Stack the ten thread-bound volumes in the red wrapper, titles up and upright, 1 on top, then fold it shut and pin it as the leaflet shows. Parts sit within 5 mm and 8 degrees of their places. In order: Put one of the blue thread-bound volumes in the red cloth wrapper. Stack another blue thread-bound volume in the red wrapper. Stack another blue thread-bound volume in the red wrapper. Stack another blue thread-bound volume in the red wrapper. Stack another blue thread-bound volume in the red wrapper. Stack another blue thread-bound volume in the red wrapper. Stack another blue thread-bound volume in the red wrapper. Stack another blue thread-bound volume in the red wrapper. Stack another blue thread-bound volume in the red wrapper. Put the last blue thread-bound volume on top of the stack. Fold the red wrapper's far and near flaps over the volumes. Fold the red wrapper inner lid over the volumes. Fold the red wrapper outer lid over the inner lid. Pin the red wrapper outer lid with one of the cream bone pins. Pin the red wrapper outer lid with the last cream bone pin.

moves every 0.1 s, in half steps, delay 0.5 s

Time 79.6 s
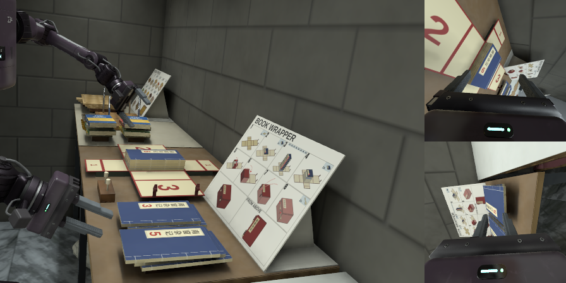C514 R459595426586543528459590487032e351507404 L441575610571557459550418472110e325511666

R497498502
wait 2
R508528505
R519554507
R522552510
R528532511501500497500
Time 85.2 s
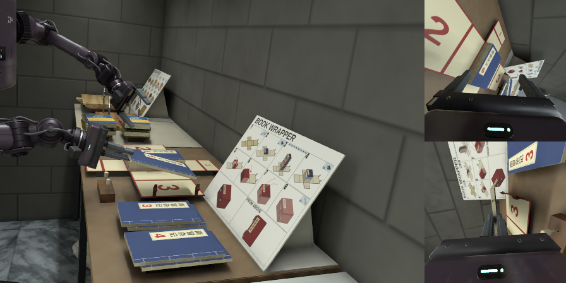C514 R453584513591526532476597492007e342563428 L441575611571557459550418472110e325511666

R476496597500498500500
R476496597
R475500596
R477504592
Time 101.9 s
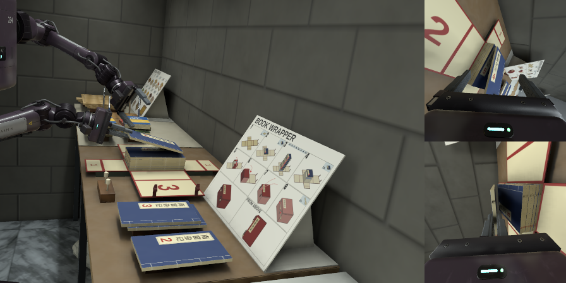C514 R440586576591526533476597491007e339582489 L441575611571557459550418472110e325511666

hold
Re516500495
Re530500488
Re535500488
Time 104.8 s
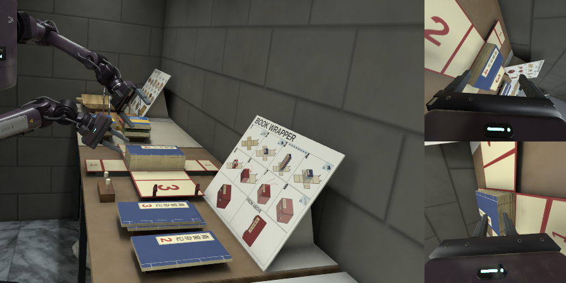C514 R436595568581550530453587483032e342583484 L441575611571557459550418472110e325511666

R514498397501500497500
R515498396502500496500
R515498396
R514498397501502497500
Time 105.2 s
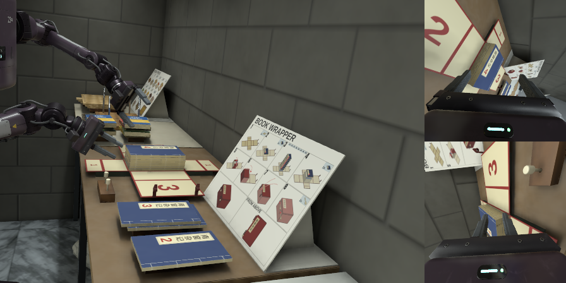C514 R437594546583548529454588484032e337581464 L441575611571557459550418472110e325511666

R514498397501502497500
R515500396501500497500
R515500396502500496500
R514502397501502497500
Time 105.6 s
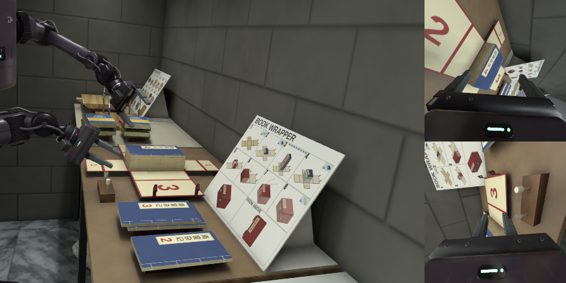C514 R440594523584546529456589485032e333573442 L441575611571557459550418472110e325511666

R515504399501502497500
R513506404
R512510410
R510512430
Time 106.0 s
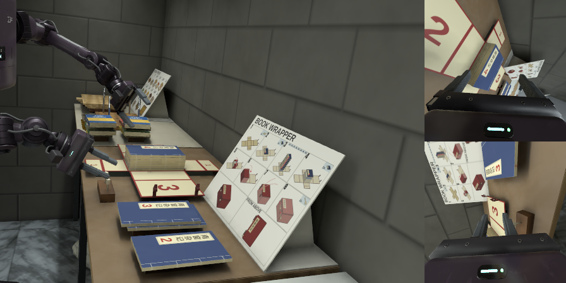C514 R443594500585544529458590485032e331558423 L441575611571557459550418472110e325511666

R505510452
R502506473
hold
hold
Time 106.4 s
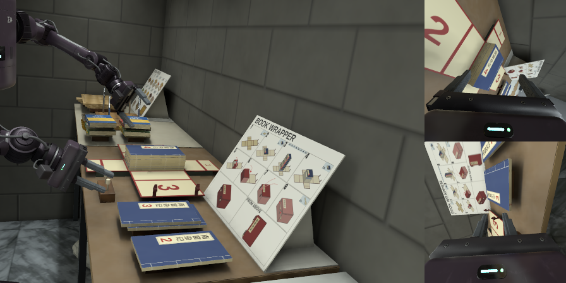C514 R446595478586543529460590487032e330540412 L441575611571557459550418472110e325511666

hold
hold
hold
hold
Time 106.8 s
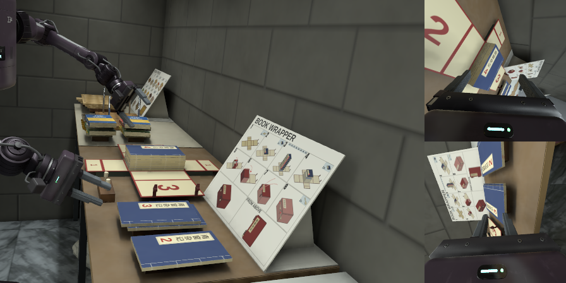C514 R448597466586543529460590487032e331534409 L441575610571557459550418472110e325511666

hold
hold
R498500501
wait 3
R507528503
R517556508
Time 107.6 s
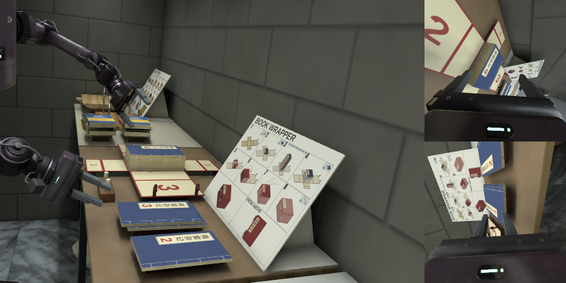C514 R448597466586543529460590487032e331534409 L441575610571557459550418472110e325511666

R524550511
R526534512
R532516513
R535506514
R527500509
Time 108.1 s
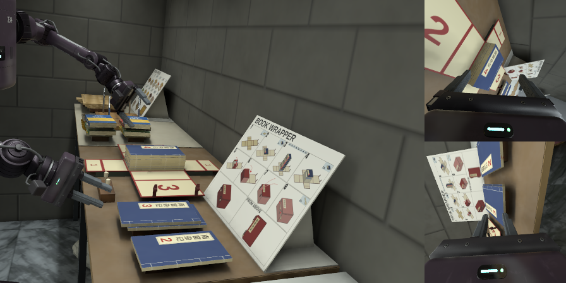C514 R449600467586543529459590487032e331537410 L441575611571557459550418472110e325511666

R514498503
R503494501
R498490501501502497500
R497478499502502492500
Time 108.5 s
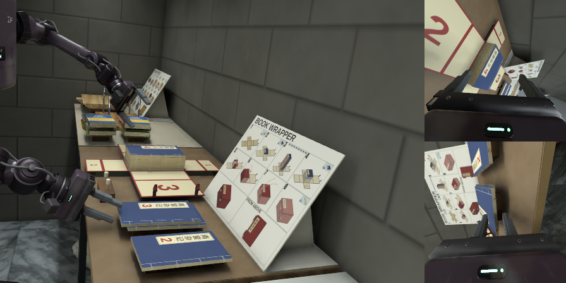C514 R456608470586542529460591487032e334549416 L441575610571557459550418472110e325511666

R497464499505500485490
R499456498508500479500
R499456498507500477500
R499470498505500485500
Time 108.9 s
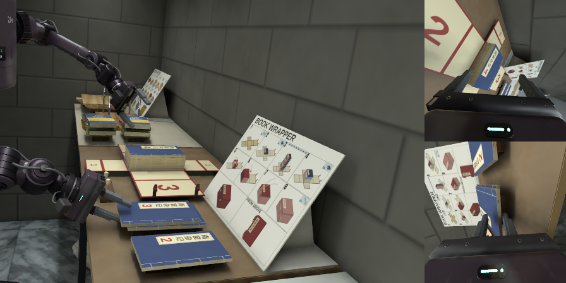C514 R460608471586543529460590487032e337552418 L441575611571557459550418472110e325511666

hold
hold
R498498501500500500478
hold
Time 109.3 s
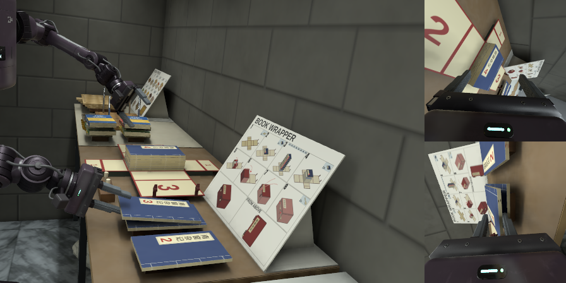C514 R460602471590532529469595490025e334552418 L441575611571557459550418472110e325511666

hold
hold
R497496499
R498476504
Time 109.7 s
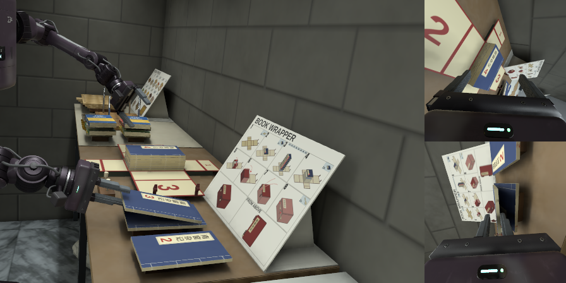C514 R460598471592526530475597492022e333552418 L441575611571557459550418472110e325511666

R495456508
R495450508
R494456506
R496472505
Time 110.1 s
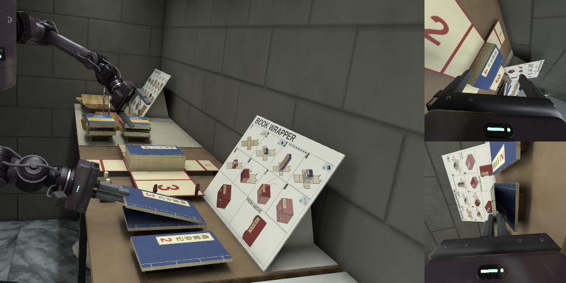C514 R460598471592526530475597492007e333552418 L441575610571557459550418472110e325511666

R498490501
R499496498
hold
hold
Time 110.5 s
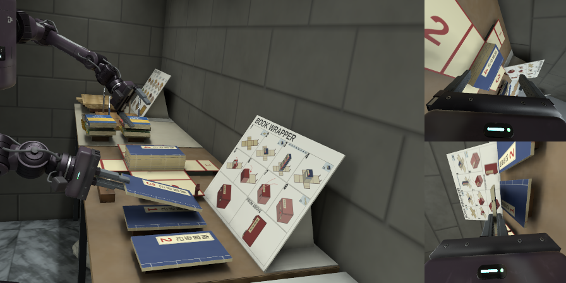C514 R460589473592526530475596492007e333548416 L441575611571557459550418472110e325511666

R493490523501500497500
R488484550
R483484574
R478488594500498500500
R477490604
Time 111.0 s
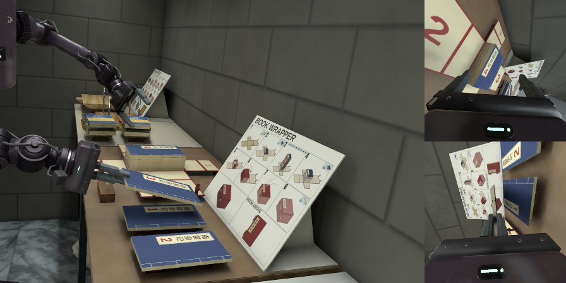C514 R459587473592526530475596492007e333546415 L441575611571557459550418472110e325511666

R477490604502498499500
R477490604
R477490604501498497500
R476492605
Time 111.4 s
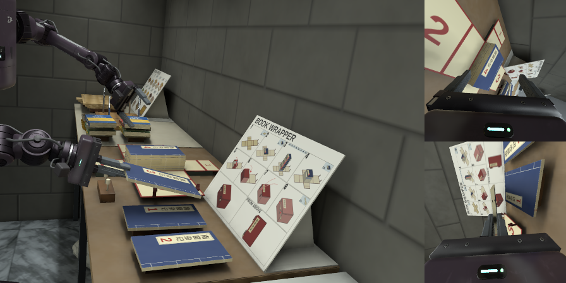C514 R457585483592526530475597492007e333552418 L441575610571557459550418472110e325511666

R476492602502498499500
R476492602
R477490604500498500500
R477492604
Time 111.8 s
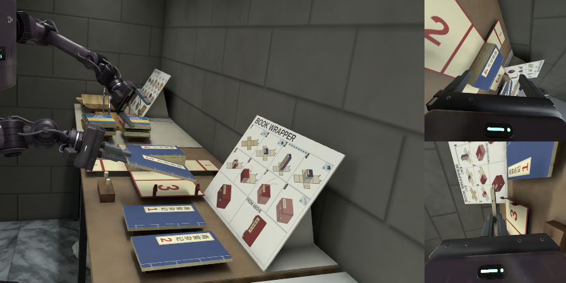C514 R453583506592526531475597492007e335565431 L441575611571557459550418472110e325511666

R476490602
R476490602502498499500
R478492601
R478500596
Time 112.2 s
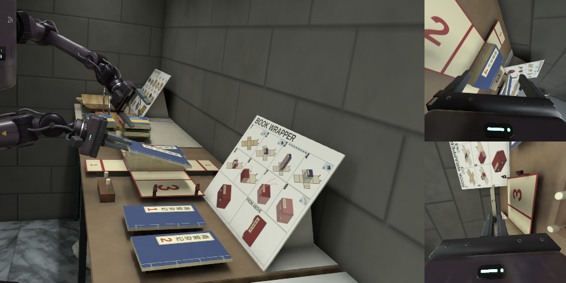C514 R449582530591525532476597492007e336577450 L441575611571557459550418472110e325511666

R478508589
R483510567
R490512544
R492510521500498500500
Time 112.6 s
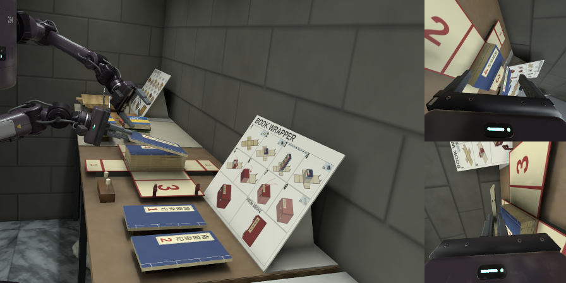C514 R444580554591526532475597491007e339582471 L441575611571557459550418472110e325511666

R496502505
hold
hold
hold
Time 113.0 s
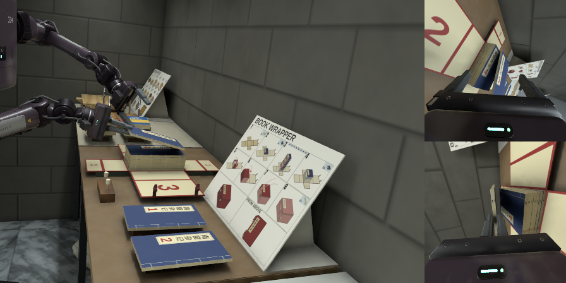C514 R440582574591526532476597491007e341582487 L441575611571557459550418472110e325511666

hold
hold
hold
R500498496
